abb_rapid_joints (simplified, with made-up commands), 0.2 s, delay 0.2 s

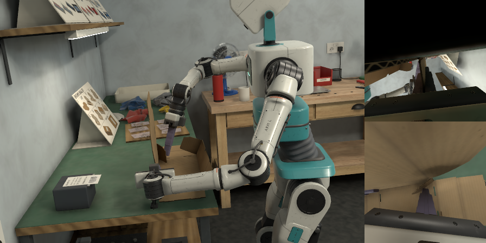R joints 85 26 -99 102 -111 64 -90, 497 -21 38, 29 22 -93, -11 -96 -26, 0. L joints 23 38 -22 68 -55 77 -95, 504 177 47, 16 -97 -16, 99 17 -1, 2. Torso joints 376. Base. Camera 220 1477 568, 13 -96 -26, -99 -11 -8
T_ROB_R: MoveAbsJ [85.0,26.1,-98.8,101.8,-111.4,64.4,-90.0], v10, fine, tool0;
T_ROB_R: g_MoveTo 0.0;
T_ROB_L: MoveAbsJ [23.4,38.2,-21.9,68.1,-54.8,77.2,-94.8], v10, fine, tool0;
T_ROB_L: g_MoveTo 2.4;
Set_torso [375.5];
Set_base [0.0,0.0,0.0];

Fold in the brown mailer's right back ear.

T_ROB_R: MoveAbsJ [86.4,19.8,-99.2,93.9,-107.5,66.6,-99.5], v200, fine, tool0;
T_ROB_L: MoveAbsJ [23.2,38.2,-21.8,68.5,-55.1,76.7,-95.0], v20, fine, tool0;
T_ROB_L: g_MoveTo 0.4;
Set_base [-0.1,0.0,0.0];
